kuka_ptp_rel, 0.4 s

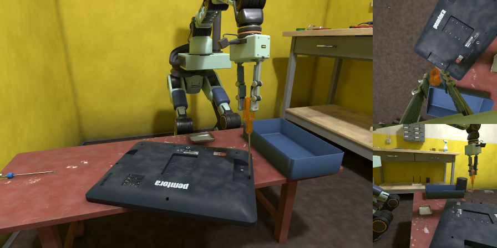R joints 8 70 3 34 -3 67 -117, 767 -89 262, 16 -2 -99, -93 -35 -14, 32. Torso joints 122. Camera 1342 -416 443, -91 22 -36, 24 97 -1

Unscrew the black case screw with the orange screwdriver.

PTP_REL {A1 0.86, A2 1.68, A3 4.44, A4 -3.25, A5 -4.28, A6 1.72, A7 -29.87}
GRIP(0.0)
